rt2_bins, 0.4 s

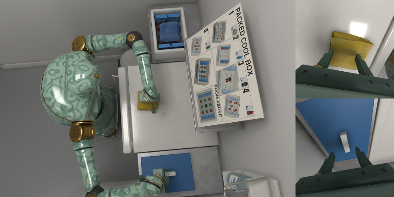R 551 -493 115, 34 0 -94, -4 100 -1, 60. L 492 -63 50, -1 1 -100, -100 3 1, 64. Base. Camera 470 -306 1277, 1 21 -98, 100 -5 0

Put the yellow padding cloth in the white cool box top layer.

0 128 128 128 128 128 128 116 127 128 119 128 128 128 106 128 128 128
